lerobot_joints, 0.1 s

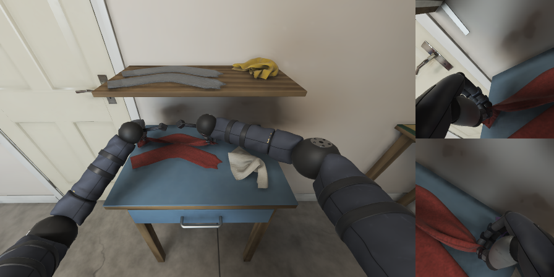R joints 83 7 -92 64 -141 70 -102, 721 -7 842, 17 -3 -98, 97 -17 18, 0, tips 16 37 123, 21 53 125, 4 53 124, -13 49 122, -28 50 110. L joints 45 28 -31 88 3 -73 46, 716 288 865, 35 13 -93, -87 -32 -37, 0, tips 13 -39 125, 19 -52 126, 4 -50 126, -12 -47 122, -28 -49 110. Torso joints 585. Base. Head 0 38. Camera 136 0 1309, 79 0 -62, 0 -100 0
{"right_j1.pos": 83.4, "right_j2.pos": 7.1, "right_j3.pos": -91.9, "right_j4.pos": 63.7, "right_j5.pos": -140.7, "right_j6.pos": 69.6, "right_j7.pos": -102.0, "right_grip.pos": 0, "right_thumb_x.pos": 15.5, "right_thumb_y.pos": 37.5, "right_thumb_z.pos": 122.9, "right_index_x.pos": 21.3, "right_index_y.pos": 52.6, "right_index_z.pos": 124.8, "right_middle_x.pos": 4.3, "right_middle_y.pos": 53.2, "right_middle_z.pos": 124.3, "right_ring_x.pos": -12.7, "right_ring_y.pos": 48.6, "right_ring_z.pos": 121.7, "right_little_x.pos": -27.7, "right_little_y.pos": 50.5, "right_little_z.pos": 109.5, "left_j1.pos": 45.4, "left_j2.pos": 27.8, "left_j3.pos": -30.8, "left_j4.pos": 88.1, "left_j5.pos": 2.9, "left_j6.pos": -73.0, "left_j7.pos": 45.5, "left_grip.pos": 0, "left_thumb_x.pos": 13.4, "left_thumb_y.pos": -38.5, "left_thumb_z.pos": 125.1, "left_index_x.pos": 19.1, "left_index_y.pos": -51.9, "left_index_z.pos": 125.8, "left_middle_x.pos": 3.8, "left_middle_y.pos": -50.4, "left_middle_z.pos": 125.6, "left_ring_x.pos": -12.5, "left_ring_y.pos": -46.8, "left_ring_z.pos": 122.0, "left_little_x.pos": -28.1, "left_little_y.pos": -49.2, "left_little_z.pos": 109.7, "t1.pos": 584.5, "forward.pos": 0.0, "left.pos": 0.0, "turn_left.pos": 0.0, "pan.pos": -0.1, "tilt.pos": 38.0}

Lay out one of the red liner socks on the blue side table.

{"right_j1.pos": 84.1, "right_j2.pos": 8.5, "right_j3.pos": -93.1, "right_j4.pos": 68.2, "right_j5.pos": -144.4, "right_j6.pos": 71.2, "right_j7.pos": -98.3, "right_grip.pos": 0, "right_thumb_x.pos": 15.6, "right_thumb_y.pos": 44.2, "right_thumb_z.pos": 120.7, "right_index_x.pos": 20.3, "right_index_y.pos": 48.2, "right_index_z.pos": 123.4, "right_middle_x.pos": 4.4, "right_middle_y.pos": 51.3, "right_middle_z.pos": 123.5, "right_ring_x.pos": -12.7, "right_ring_y.pos": 49.1, "right_ring_z.pos": 121.7, "right_little_x.pos": -27.6, "right_little_y.pos": 50.4, "right_little_z.pos": 109.5, "left_j1.pos": 45.4, "left_j2.pos": 27.8, "left_j3.pos": -30.8, "left_j4.pos": 88.1, "left_j5.pos": 2.9, "left_j6.pos": -73.0, "left_j7.pos": 45.6, "left_grip.pos": 0, "left_thumb_x.pos": 17.6, "left_thumb_y.pos": -64.2, "left_thumb_z.pos": 114.5, "left_index_x.pos": 19.4, "left_index_y.pos": -36.4, "left_index_z.pos": 119.3, "left_middle_x.pos": 4.4, "left_middle_y.pos": -43.6, "left_middle_z.pos": 122.3, "left_ring_x.pos": -12.5, "left_ring_y.pos": -47.6, "left_ring_z.pos": 121.9, "left_little_x.pos": -27.6, "left_little_y.pos": -49.6, "left_little_z.pos": 109.6, "t1.pos": 584.6, "forward.pos": 0.0, "left.pos": 0.0, "turn_left.pos": 0.0, "pan.pos": 0.0, "tilt.pos": 38.0}
